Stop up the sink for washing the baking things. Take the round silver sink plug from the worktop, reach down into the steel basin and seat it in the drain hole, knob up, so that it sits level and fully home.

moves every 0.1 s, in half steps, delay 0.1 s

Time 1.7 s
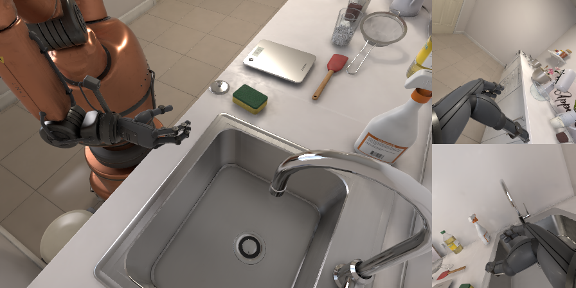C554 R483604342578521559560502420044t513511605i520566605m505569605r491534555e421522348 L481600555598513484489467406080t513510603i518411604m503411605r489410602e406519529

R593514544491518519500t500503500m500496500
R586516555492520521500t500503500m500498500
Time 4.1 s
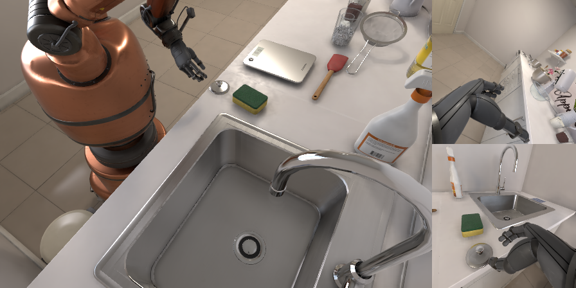C554 R487634418564576501501500400034t513516604i520563605m505563605r492534556e475544399 L481600555598513484489467406080t513510603i518411604m503411605r489410602e406519529

hold
R502500499
R512506498
R525514499
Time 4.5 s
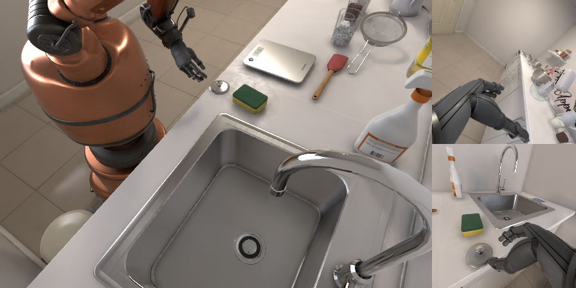C554 R487635418564576501501500400034t513516604i520563605m505563605r492534556e475545398 L481600555598513484489467406080t513510603i518411604m503411605r489410602e406519529

R537522499
R545528496
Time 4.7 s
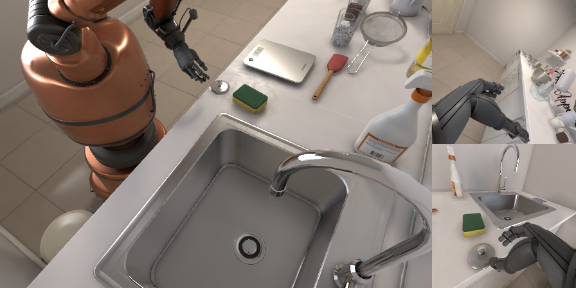C554 R490637417564577501501500400034t513516604i520563605m505563605r492534556e476546398 L481600555598513484489467406080t513510603i518411604m503411605r489410602e406519529

R541530498
R530528497t500506500i500494500m500495500
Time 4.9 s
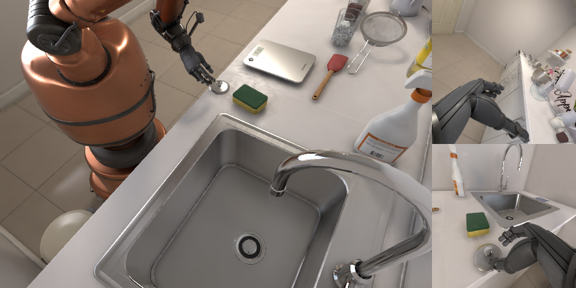C554 R496640417564577501501500400034t513516604i520563605m505563605r492534556e477549398 L481601555598513484489467406080t513510603i518411604m503411605r489410602e406519529

R518522498t500512500i500488500m500489500
R510516499t500509500i500491500m500491500
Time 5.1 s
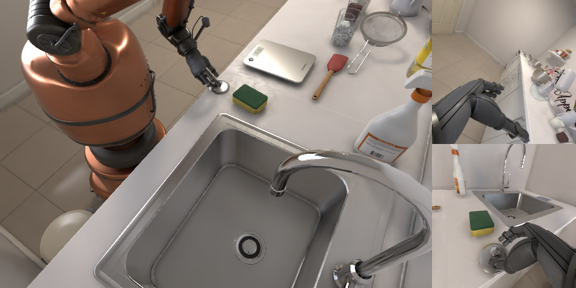C554 R498643417564577501501500400030t513519605i520560605m505561605r492534556e478551398 L481600555598513484489467406080t513510603i518411604m503411605r489410602e406519529

R504510501t500505499i500498499m500498499r500500499
Rt501507498i500498499m500498499r500500497
